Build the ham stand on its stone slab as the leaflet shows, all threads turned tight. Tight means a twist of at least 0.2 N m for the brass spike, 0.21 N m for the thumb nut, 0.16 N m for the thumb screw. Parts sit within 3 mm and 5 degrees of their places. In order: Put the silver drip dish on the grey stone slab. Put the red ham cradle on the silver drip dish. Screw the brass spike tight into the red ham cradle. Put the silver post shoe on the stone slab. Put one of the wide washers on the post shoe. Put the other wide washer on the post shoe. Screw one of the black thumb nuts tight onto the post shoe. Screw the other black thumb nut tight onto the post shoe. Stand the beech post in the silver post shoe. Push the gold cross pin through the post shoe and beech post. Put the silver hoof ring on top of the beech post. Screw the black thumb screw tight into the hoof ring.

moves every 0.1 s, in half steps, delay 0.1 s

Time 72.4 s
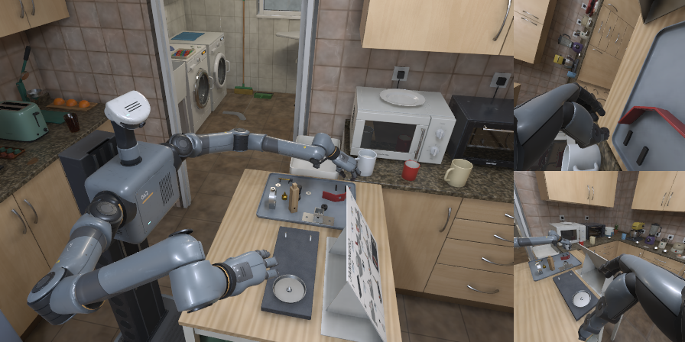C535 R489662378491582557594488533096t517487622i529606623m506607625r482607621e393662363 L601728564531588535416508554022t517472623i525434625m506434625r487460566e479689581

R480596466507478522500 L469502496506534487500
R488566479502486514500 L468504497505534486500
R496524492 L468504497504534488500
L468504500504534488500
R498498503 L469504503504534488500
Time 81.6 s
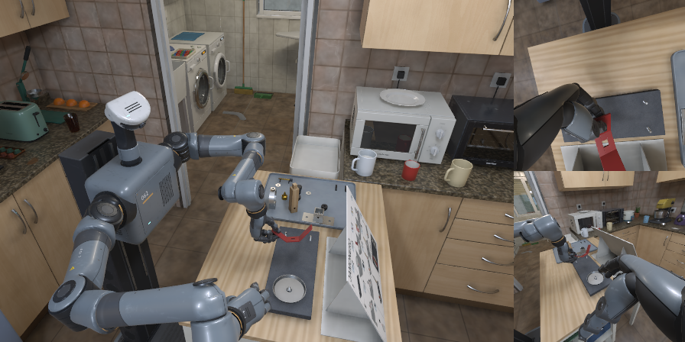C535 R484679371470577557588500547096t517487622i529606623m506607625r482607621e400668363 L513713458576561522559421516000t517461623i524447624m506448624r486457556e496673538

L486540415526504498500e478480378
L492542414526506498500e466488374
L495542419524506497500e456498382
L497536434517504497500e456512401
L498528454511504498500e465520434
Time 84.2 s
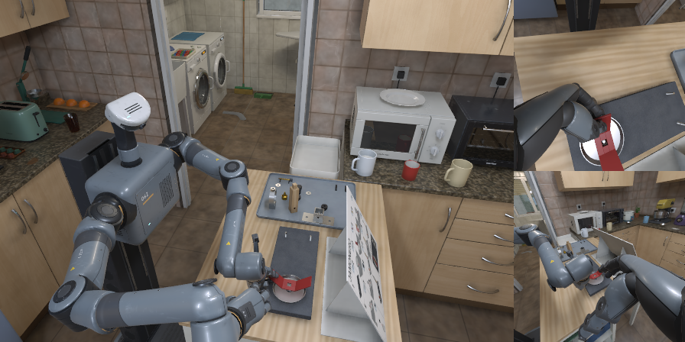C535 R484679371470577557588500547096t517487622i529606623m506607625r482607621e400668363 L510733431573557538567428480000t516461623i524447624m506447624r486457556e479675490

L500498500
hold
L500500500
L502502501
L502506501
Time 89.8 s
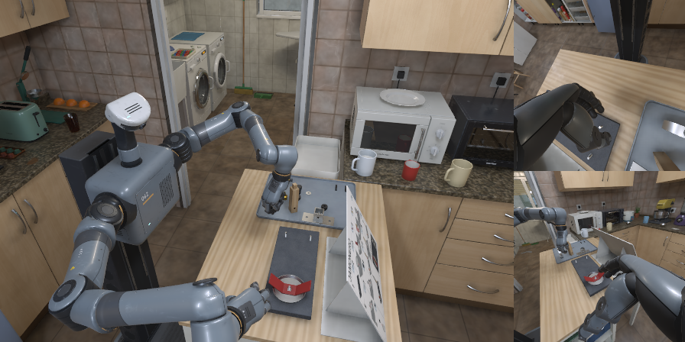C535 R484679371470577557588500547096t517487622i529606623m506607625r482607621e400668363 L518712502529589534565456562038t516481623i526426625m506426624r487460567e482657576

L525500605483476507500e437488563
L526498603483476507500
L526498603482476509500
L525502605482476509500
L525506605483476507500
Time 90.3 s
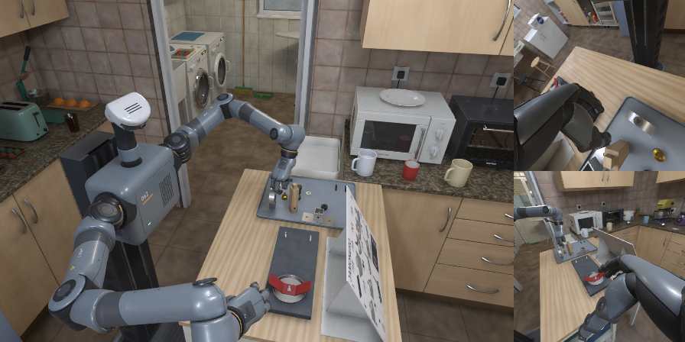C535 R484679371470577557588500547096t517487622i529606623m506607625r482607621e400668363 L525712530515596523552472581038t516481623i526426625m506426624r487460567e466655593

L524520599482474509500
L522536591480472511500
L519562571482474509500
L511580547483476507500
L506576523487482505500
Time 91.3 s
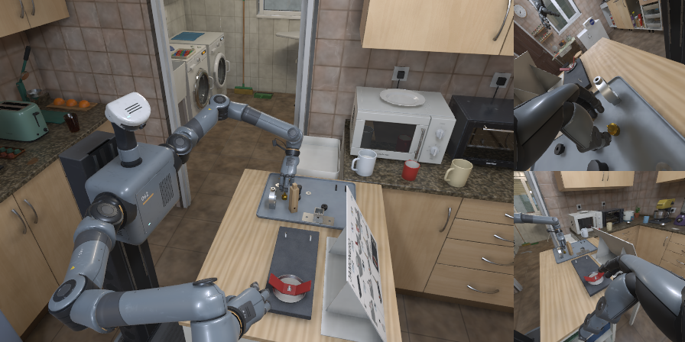C535 R484679371470577557588500547096t517487622i529606623m506607625r482607621e400668363 L531736558499600500523500597038t516481623i526426625m506426624r487460567e460659598

L500508500
L498504499
hold
hold
hold
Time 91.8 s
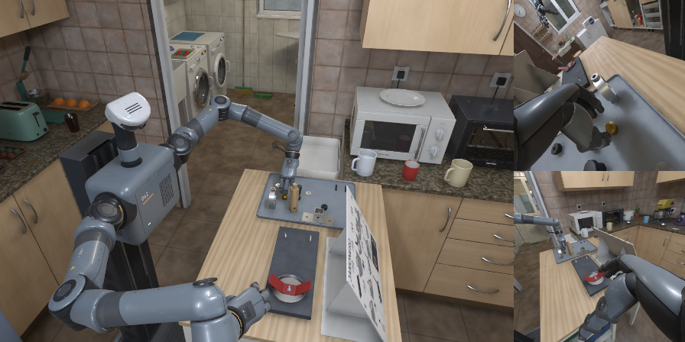C535 R484679371470577557588500547096t517487622i529606623m506607625r482607621e400668363 L531738557499600501523500597038t516481623i526426625m506426624r487460567e460660598

L500518500498500499500
L500538500
L498546499
L498542499e511508495
L500532500e509502494
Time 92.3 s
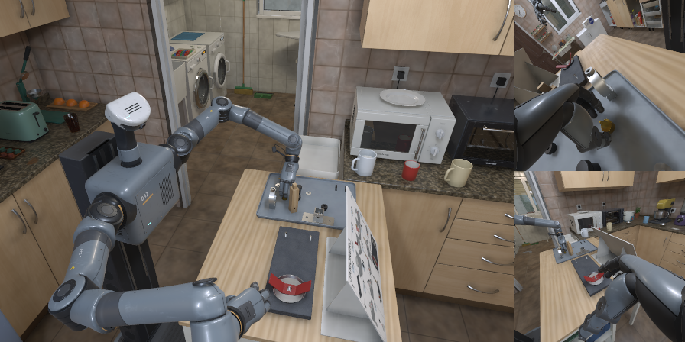C535 R484679371470577557588500547096t517487622i529606623m506607625r482607621e400668363 L531744557500600500523500597038t516481623i526426625m506426624r487460567e462662597

L500518500
L500508500
hold
L500500500
Lt500498500i500502500m500502500
Lt500496500i500505500m500505500
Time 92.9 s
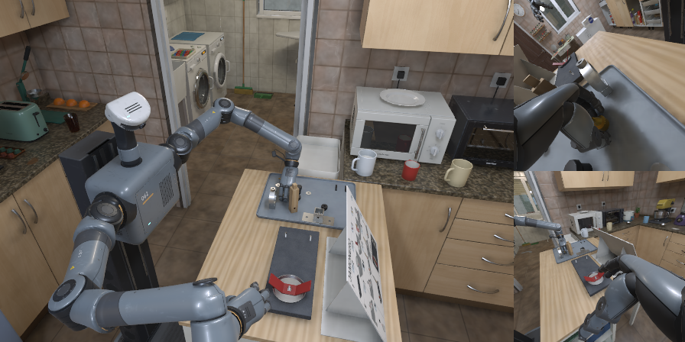C535 R484679371470577557588500547096t517487622i529606623m506607625r482607621e400668363 L531749557500600500523500597038t516481623i526426625m506426624r487460567e463663596

hold
Lt500496500i500505500m500505500
Li500505500m500505500
Lt500497500i500505500m500505500
Lt500497500i500505500m500505500
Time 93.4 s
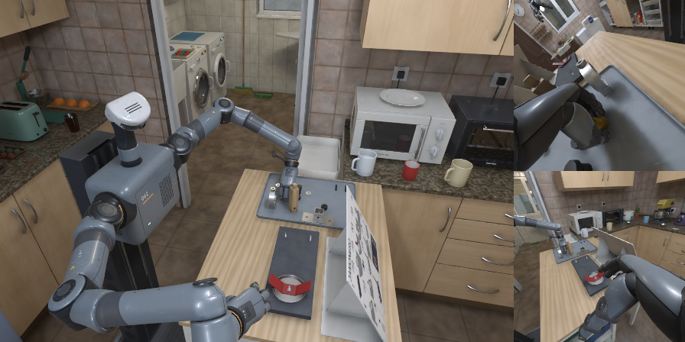C535 R484679371470577557588500547096t517487622i529606623m506607625r482607621e400668363 L531749557500600500523500597025t516476623i525434625m506434624r487460567e463663596

Lt500497500i500505500m500505500
Lt500497500i500505500m500505500
Lt501498500i500501500m500501500
Lt501491498i500503498m500502498r500500498
Lt502485496i500505498m500505497r500500497
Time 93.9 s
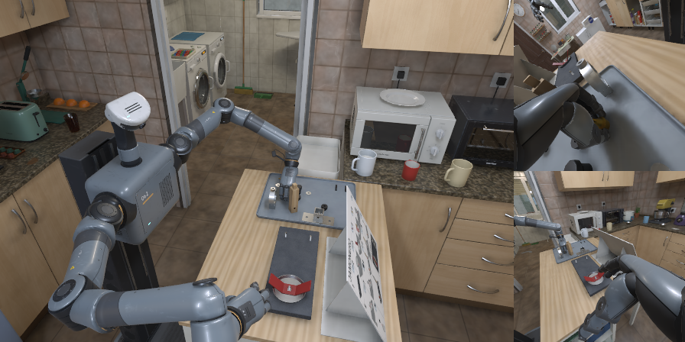C535 R484679371470577557588500547096t517487622i529606623m506607625r482607621e400668363 L531749557500600500523500597020t517475624i525438625m506438625r487460567e463663596

Lt501485496i499507498m500506497r500500497
Lt501485496i499508498m500507497r500500497
Lr500500497
Lr500500497
Lr500500497
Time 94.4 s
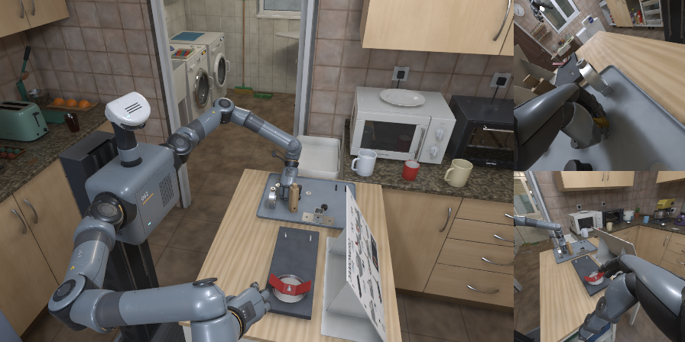C535 R484679371470577557588500547096t517487622i529606623m506607625r482607621e400668363 L531749557500600500523500597017t517472623i525438625m506438624r487460562e463663596

hold
L500492500r500499497
L499478502
L499442502
L500410500r500499499
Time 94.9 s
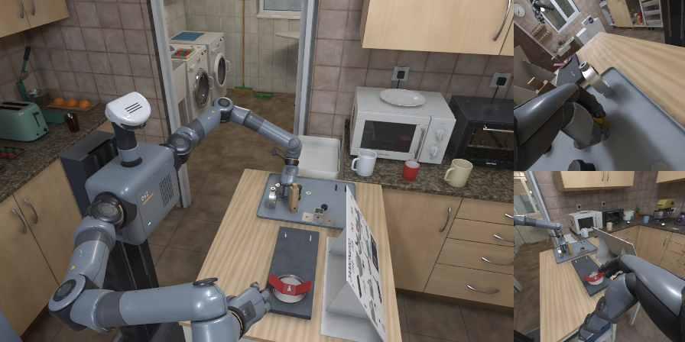C535 R484679371470577557588500547096t517487622i529606623m506607625r482607621e400668363 L531746557500600500523500597017t517472623i525438625m506438624r487459557e463662597

L500392497
L497394491
L494406467500498500500
L491422440500496500500
L488448416500494500500
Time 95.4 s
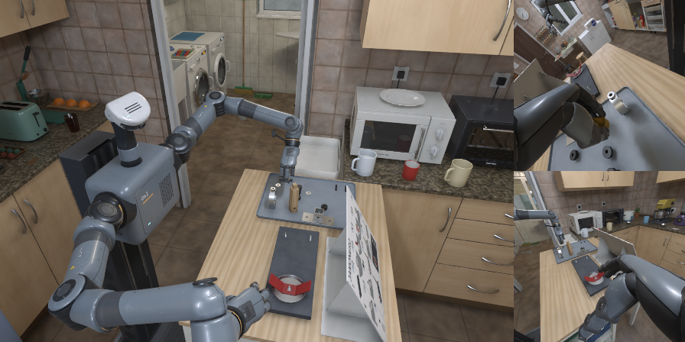C535 R484679372470577557588500547096t517487622i529606623m506607625r482607621e400668363 L530719552501600500522500598017t517472623i525438625m506438624r487458557e456655599

L485470402500494500500
L483486395499494502500
L484494394497494500500
L484500394498494499500
L483500395500494500500t500486497r500499500e531500480
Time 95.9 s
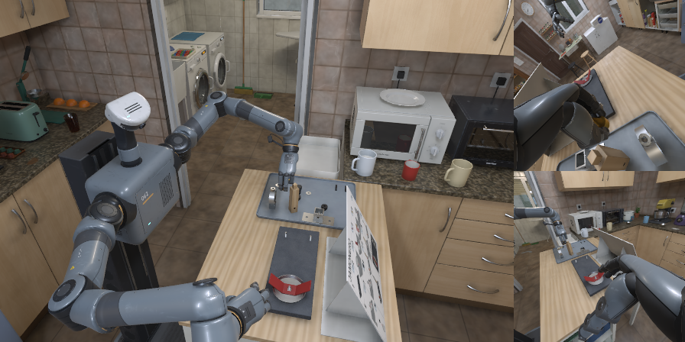C535 R484679371470577557588500547096t517487622i529606623m506607625r482607621e400668363 L526713525500600500516500599017t517472623i525438625m506438624r487458557e459655597

L483498395500494500500
L484498394498494499500
L482500393498492499500
L483500395498492499500
L483498395498494499500
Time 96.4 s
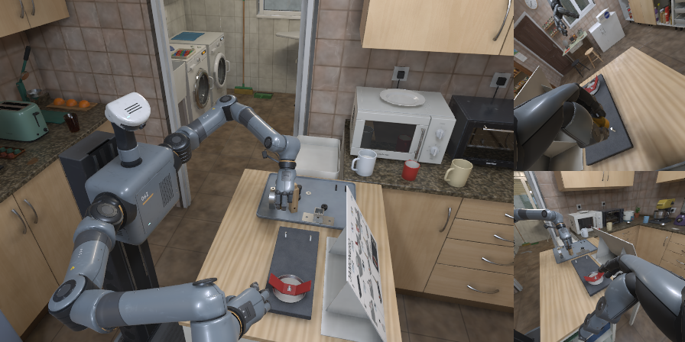C535 R484679371470577557588500547096t517487622i529606623m506607625r482607621e400668363 L521713496500600500509500600018t516472623i525438625m506438624r486457557e470656590

L483498395498494499500e548500448
L482500393500494500500e548498441
L484500394500494500500e547500435
L484500394498492499500e544504433
L485500395498492499500e540500428
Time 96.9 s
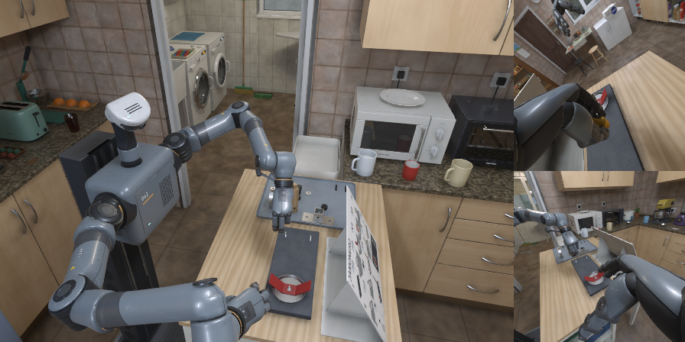C535 R484679371470577557588500547096t517487622i529606623m506607625r482607621e400668363 L516713468500600500504500600018t516472623i525438625m506438624r486457557e483657575

L487502396498494499500e537498419
L491508397498494499500
L502520399498494499500
L516534404498494499500
L536554423
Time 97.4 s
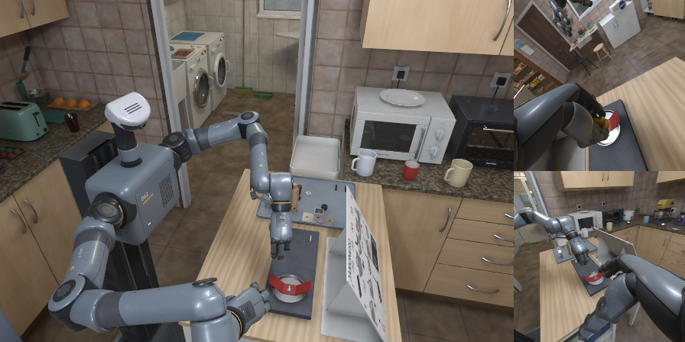C535 R484679371470577557588500547096t517487622i529606623m506607625r482607621e400668363 L514716439500600500498500600018t516472623i525438625m506438624r486457557e492658552

L551568448
L549562471498498499500e508532450
L539546486e503524471
L522534496e501518488
L507528500
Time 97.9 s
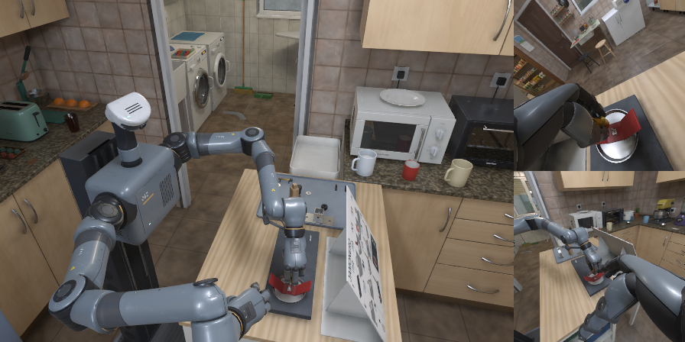C535 R484679371470577557588500547096t517487622i529606623m506607625r482607621e400668363 L524730428500600500497500600018t516472623i525438625m506438624r486457557e495667536

L503520502
L500516503
L499510502
L500506500
hold
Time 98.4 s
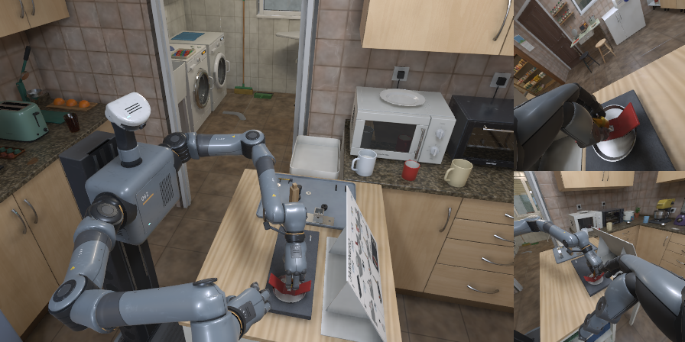C535 R484679371470577557588500547096t517487622i529606623m506607625r482607621e400668363 L525735428501600499496501600018t516472623i525438625m506438624r486457557e495670535

Lt502485496m500507498
L499500502
hold
hold
hold
L500500500502500501500
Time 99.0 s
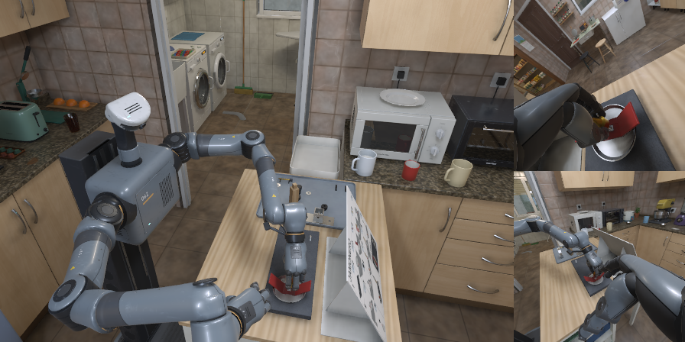C535 R484679371470577557588500547096t517487622i529606623m506607625r482607621e400668363 L525736428501600499496501600017t516472623i525438625m506438625r486457557e495670535

L497500500502500504500
L496502502501500506500
L496508502
L499510502
L500510500
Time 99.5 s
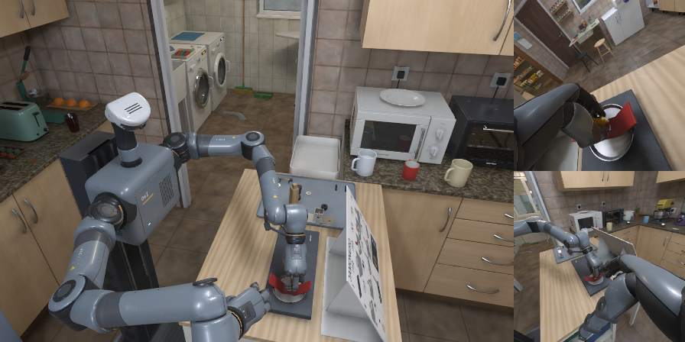C535 R484679371470577557588500547096t517487622i529606623m506607625r482607621e400668363 L524737429498600500496500600017t516472623i525438625m506438625r486457557e496671535

L500510500
L500510500
L500510500
L500510500
L499510502
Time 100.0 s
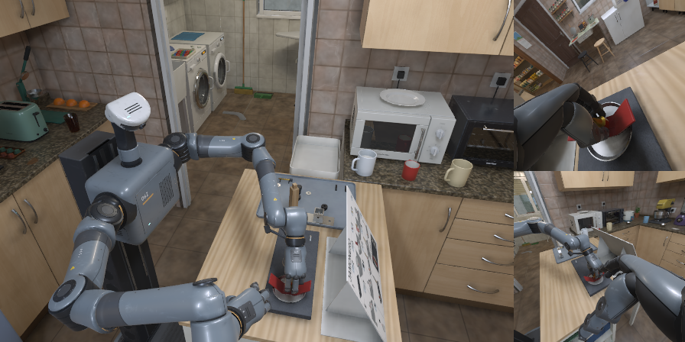C535 R484679371470577557588500547096t517487622i529606623m506607625r482607621e400668363 L524740428498600500496500600017t516472623i525438625m506438625r486457557e496672534

L499510502
L499508502
L500498500
hold
L500500500
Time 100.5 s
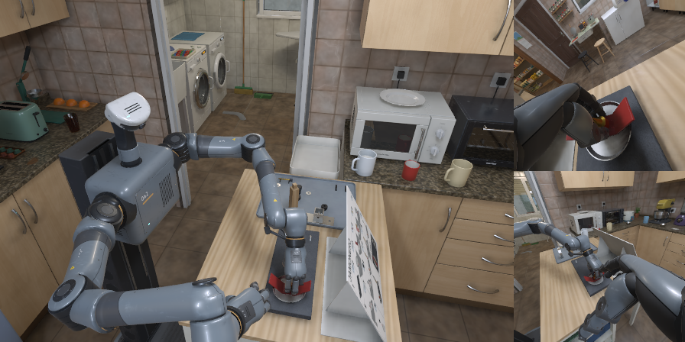C535 R484679371470577557588500547096t517487622i529606623m506607625r482607621e400668363 L524741429498600500496500600017t516472623i525438625m506438625r486457557e496673534

hold
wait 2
L497498500500536497500e499546492
L497496500499570494500t501488496i500507498m500505498e495584469
L499498502500584497500t501493498i500504499m500503499
L500498503500588500500t500499500i500501500m500501500
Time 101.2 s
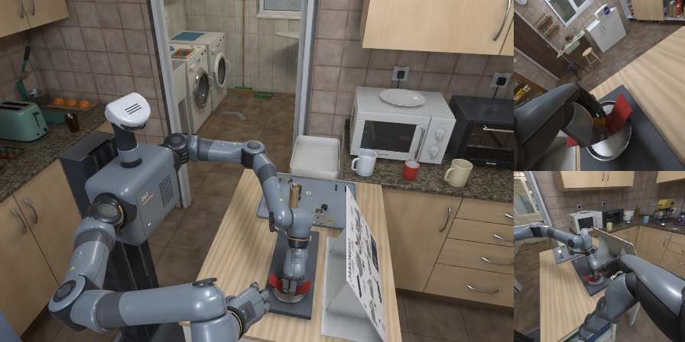C535 R484679371470577557588500547096t517487622i529606623m506607625r482607621e400668363 L524741429500600500522500598017t517472623i525438625m506438625r486457557e495682531

L500498503500586500500t500501500i500499500m500499500
L499498502500530500500t499501500i500499500m500499500
L499500502501458498500t499502500i500498500m500498500
L500500503501418498500t499501500i500497500m500497500
L499500504498412499500t500503500i500495500m500494500r500501503
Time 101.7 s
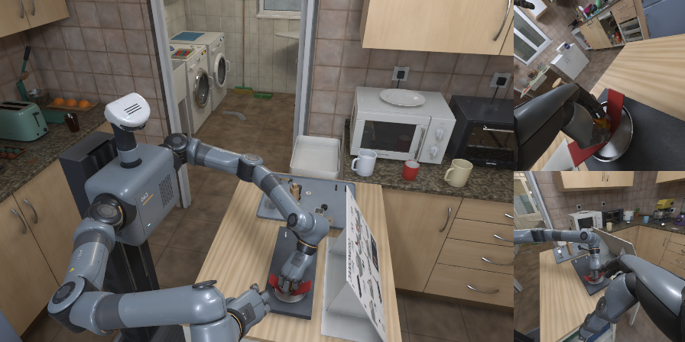C535 R484679371470577557588500547096t517487622i529606623m506607625r482607621e400668363 L524741428500600501554499584023t517475624i525436625m506437625r486457557e493686522

L499500502498414499500t500502500r500501505
L497500498500416500500t501495500i500502500m500502499r500502509e502490553
L496500495498416499500t501488498i499507499m500507498r500502506e496534531
L498500496498420499500t500497500i500503500m500503500r500501505e484578516
L500498500497472500500t500497499i500502499m500501499r500500502e486568500
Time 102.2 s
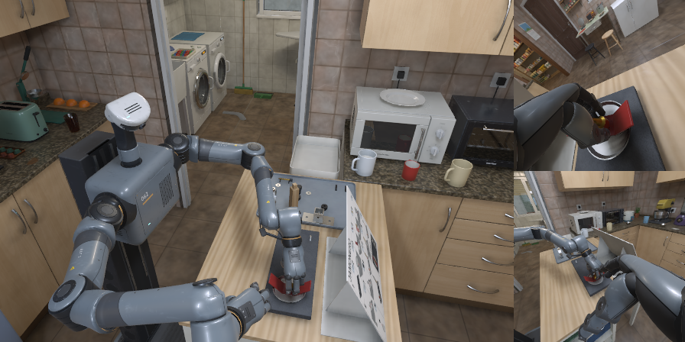C535 R484679371470577557588500547096t517487622i529606623m506607625r482607621e400668363 L524741429500600501477499597021t517472623i525435625m506435624r487459565e495687538

L503500502498542499500t502484496i499507498m500507497r500500499
L503502502500584500500t503472490i499514495m500514494r500500497
L502498501500594500500t503468486i499516494m500515493
L503498500500594500500t502474490i499513496m500512495r500500498
L503498500500594500500t501489497i500505499m500505498r500500501
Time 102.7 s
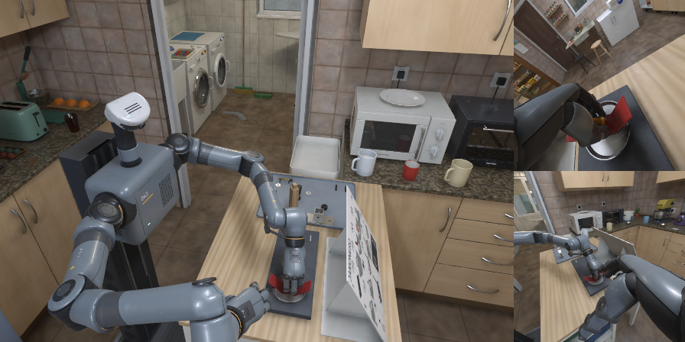C535 R484679371470577557588500547096t517487622i529606623m506607625r482607621e400668363 L524741429500600501510499600016t518469623i525438624m506436624r487460564e493693534

L503498500500594500500t500501500i500499500m500499500
L501498498500566500500t499502500i500499500m500499500
L500498497500496500500t499502500i500499500m500498500
L501500498500436500500t499502500i500498500m500497500
L498500503499410502500i500497500
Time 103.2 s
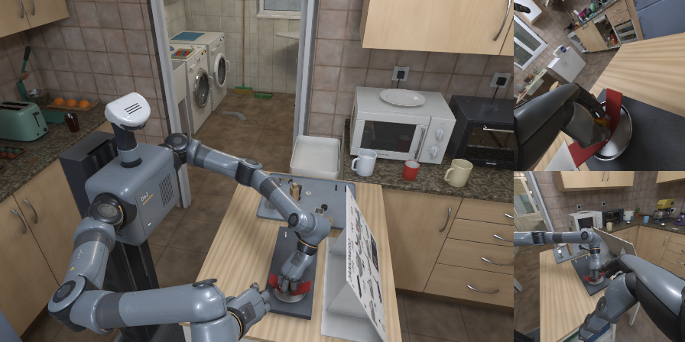C535 R484679371470577557588500547096t517487622i529606623m506607625r482607621e400668363 L524741429501600501560499580022t519474624i525436624m506435624r487460565e492690519

L496500502499406502500t499500500i500498500m500499500
L497500498500406500500t498495500m500503501r500500502e497522561
L497500493500402500500t499495500e483558532
L499498494498412499500m500504500e479564510
L500498500498482499500t501494499i500503500m500502499
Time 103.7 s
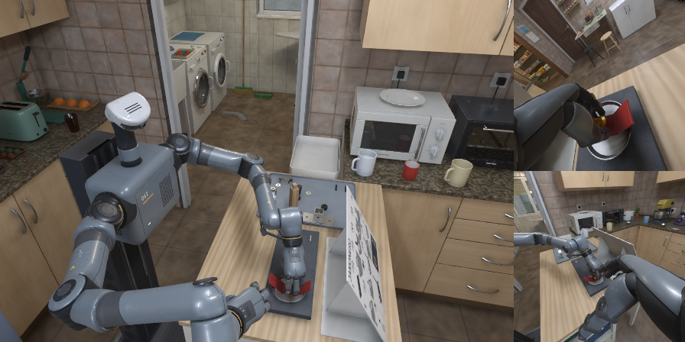C535 R484679371470577557588500547096t517487622i529606623m506607625r482607621e400668363 L524741429500600501478499598022t516472624i525433624m506435625r487460567e492698537

L499500502500558500500t503480494i499509498m500507497r500500497
L502502501500594500500t504471489i499514496m500512494
L501500498500602500500t502473489m500513494r500500497
L501498498502600501500t501485495i500506498m500507497r500500499
L501498498500598503500t500499500i500501500m500500501r500500502
